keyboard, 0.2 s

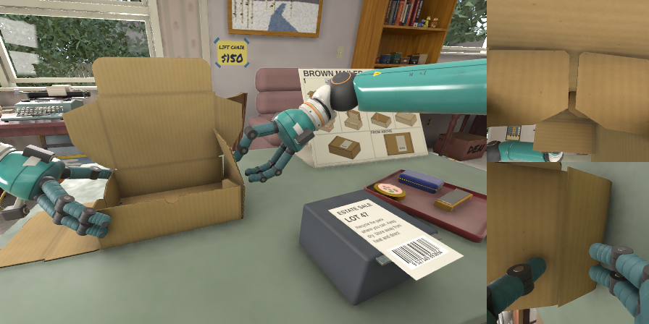R 6 168 383, -80 58 -17, 52 80 31, 40, tips 0 -29 145, 12 28 147, -12 28 147. L -229 203 316, 80 54 25, -31 1 95, 126, tips 0 84 139, 12 -77 143, -12 -81 140. Base. Camera 250, 0 39 92, 100 0 0

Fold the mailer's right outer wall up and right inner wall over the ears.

R> a13 s4 z3
